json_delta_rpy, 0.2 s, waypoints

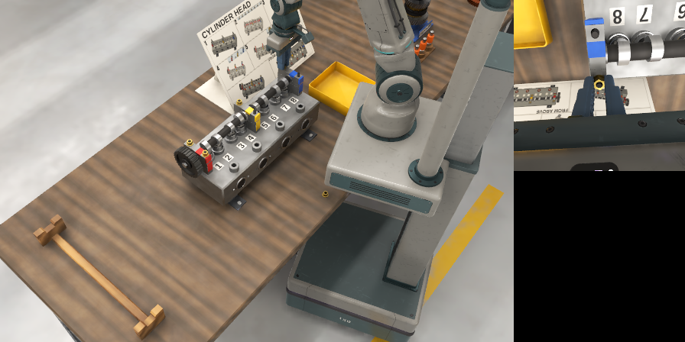R 401 -97 201, -1 0 -100, 32 95 0, 12. Base. Camera 25 1101 1312, 22 -57 -80, -93 -36 0

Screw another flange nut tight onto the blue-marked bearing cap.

{"arm": {"position": {"x": -0.3, "y": 1.1, "z": 0.0}, "rotation": {"roll": 0.0, "pitch": 0.0, "yaw": -4.0}, "grip": 0.06}, "base": {"forward": 0.1, "left": 0.0, "turn_left": 0.0}}
